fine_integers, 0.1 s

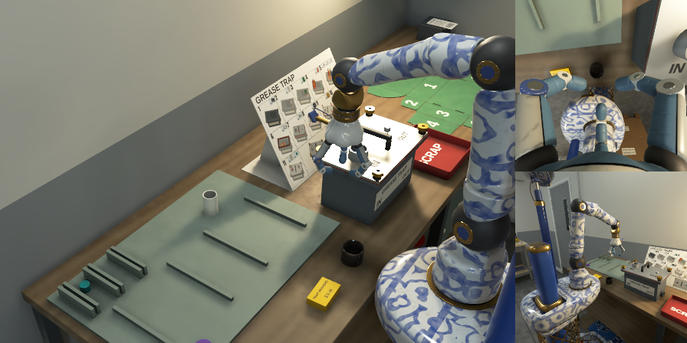R 403 -35 240, 0 -1 -100, -57 -82 1, 46, tips 0 -31 132, 27 15 132, -27 16 133. Base. Camera -135 978 1057, 50 -64 -59, -79 -61 -1
40307,-3488,24045,29904,-9295,7,4569,0,-3106,13229,2670,1491,13243,-2657,1579,13284,0,0,0

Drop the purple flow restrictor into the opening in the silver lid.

40934,2148,24013,30444,-7855,-59,4558,0,-3083,13265,2690,1512,13255,-2636,1551,13307,1,4,1
